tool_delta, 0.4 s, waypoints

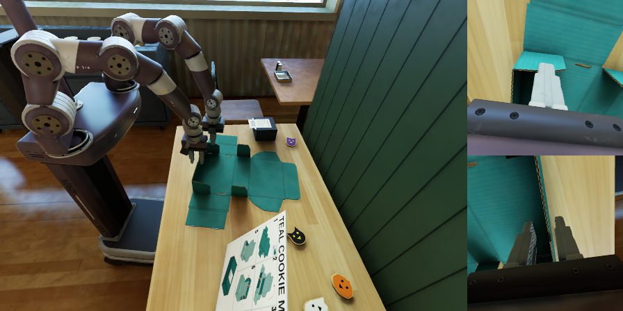R -131 666 661, 1 100 3, -100 0 8, 30. L -75 684 807, -4 100 0, 100 4 -8, 0. Base. Camera 1545, 2 69 72, 100 -3 0

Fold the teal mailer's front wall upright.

R508510545499504500500 L500499504500500500501 B500500500
